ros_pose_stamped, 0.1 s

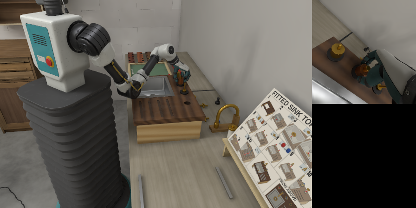R 541 -316 185, -1 1 -100, 73 -68 -2, 36, tips 14 21 124, 23 72 126, 6 72 125, -10 40 61, -22 39 55. Base. Camera -581 -839 786, 72 45 -54, 53 -85 1
pose: {position: {x: 0.5414, y: -0.3162, z: 0.1852}, orientation: {x: -0.916, y: -0.400, z: 0.004, w: 0.007}}
gripper: {position: 0.0356}
thumb: {thumb_x: 0.0141, thumb_y: 0.0211, thumb_z: 0.1242}
index: {index_x: 0.0235, index_y: 0.0719, index_z: 0.1256}
middle: {middle_x: 0.0059, middle_y: 0.0715, middle_z: 0.1253}
ring: {ring_x: -0.0099, ring_y: 0.0402, ring_z: 0.0611}
little: {little_x: -0.0219, little_y: 0.0393, little_z: 0.0550}
base: {forward: 0.0000, left: 0.0000, turn_left: 0.000}

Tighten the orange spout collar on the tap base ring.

pose: {position: {x: 0.5414, y: -0.3163, z: 0.1853}, orientation: {x: -0.795, y: -0.606, z: 0.000, w: 0.008}}
thumb: {thumb_x: 0.0143, thumb_y: 0.0211, thumb_z: 0.1242}
index: {index_x: 0.0234, index_y: 0.0727, index_z: 0.1256}
middle: {middle_x: 0.0062, middle_y: 0.0716, middle_z: 0.1253}
ring: {ring_x: -0.0099, ring_y: 0.0402, ring_z: 0.0631}
little: {little_x: -0.0210, little_y: 0.0393, little_z: 0.0570}
base: {forward: 0.0001, left: 0.0002, turn_left: 0.000}
